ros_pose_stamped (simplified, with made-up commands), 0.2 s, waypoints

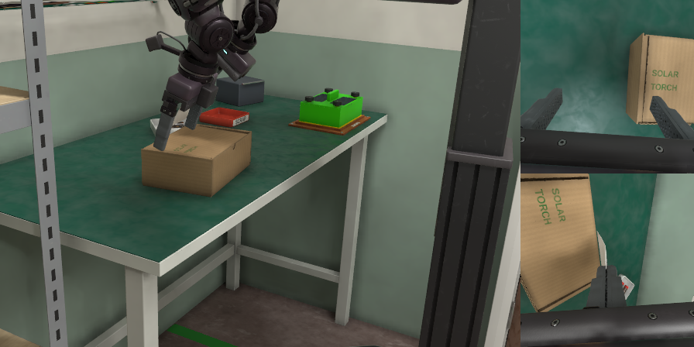R 457 47 201, 64 -9 -76, 76 3 64, 0. L 418 227 146, 34 -7 -94, 0 -100 8, 110. Base. Camera -103 1196 458, 32 -89 -33, -93 -36 4
right_pose: {position: {x: 0.4568, y: 0.0466, z: 0.2009}, orientation: {x: 0.665, y: 0.662, z: 0.209, w: 0.276}}
right_gripper: {position: 0.0003}
left_pose: {position: {x: 0.4176, y: 0.2267, z: 0.1457}, orientation: {x: 0.984, y: 0.009, z: 0.174, w: 0.039}}
left_gripper: {position: 0.1100}
base: {forward: 0.0000, left: 0.0000, turn_left: 0.000}

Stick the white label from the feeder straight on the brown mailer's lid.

right_pose: {position: {x: 0.4559, y: 0.0544, z: 0.1971}, orientation: {x: 0.663, y: 0.664, z: 0.210, w: 0.275}}
right_gripper: {position: 0.0000}
left_pose: {position: {x: 0.4177, y: 0.2261, z: 0.1458}, orientation: {x: 0.984, y: 0.008, z: 0.174, w: 0.040}}
base: {forward: 0.0000, left: 0.0001, turn_left: 0.000}
